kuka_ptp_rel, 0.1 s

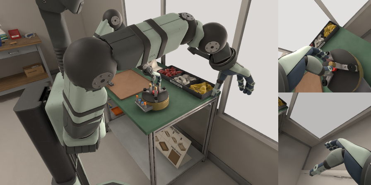R joints 168 24 26 92 45 -35 -29, 525 -250 458, 0 0 -100, 100 0 0, 81, tips 13 -10 103, 18 89 104, 3 89 105, -11 90 102. L joints 148 8 -8 125 12 13 15, 475 323 174, -1 0 -100, -88 -47 1, 24, tips 12 -21 104, 20 -58 105, 5 -57 105, -9 -34 53. Torso joints 798. Base. Camera 181 -625 762, 16 83 -54, 97 -23 -7

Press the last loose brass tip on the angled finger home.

L: GRIP(24.6)
